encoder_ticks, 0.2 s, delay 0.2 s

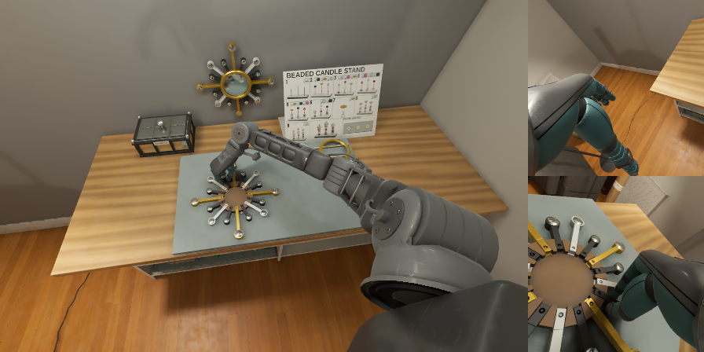R joints 13 46 -3 71 78 -70 -71, 520 -489 33, 4 -4 -100, 63 78 -1, 1, tips 15 35 125, 16 57 126, 7 44 64, -11 42 57. L joints 77 37 -58 112 53 -100 60, 548 119 392, 0 0 -100, -100 0 0, 96, tips 15 12 123, 21 -106 124, 4 -106 125, -13 -107 122. Torso joints 490. Base. Head -68 54. Camera 188 -68 765, 22 -55 -81, -93 -38 0
2195,2568,2015,2852,2936,1256,1245,1,15,35,125,16,57,126,7,44,64,-11,42,57,2920,2472,1386,3317,2651,913,2728,96,15,12,123,21,-106,124,4,-106,125,-13,-107,122,490,0,0,2048,1276,2661

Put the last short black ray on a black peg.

2194,2568,2016,2852,2937,1257,1244,7,15,32,124,15,63,125,7,44,66,-11,41,60,2920,2472,1386,3316,2652,913,2728,96,15,12,123,21,-106,124,4,-106,125,-13,-107,122,490,0,0,2048,1276,2661
